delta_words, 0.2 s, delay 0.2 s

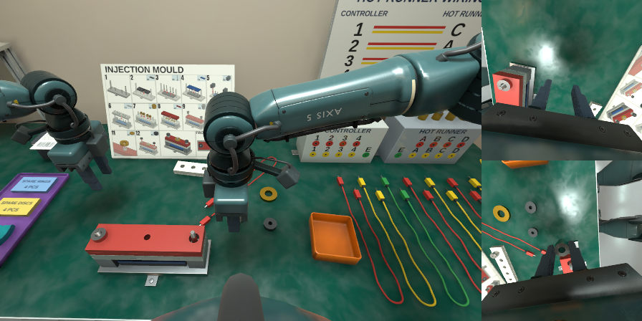R -12 368 239, 1 100 -1, -1 -1 -100, 27. L -323 385 358, -1 100 0, 2 0 100, 40. Base. Head 0 43. Camera 528, 0 68 73, 100 0 0

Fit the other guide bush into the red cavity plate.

R left 76 up 28 near 7 tipaway 1 close 26 L down 1 B500500500
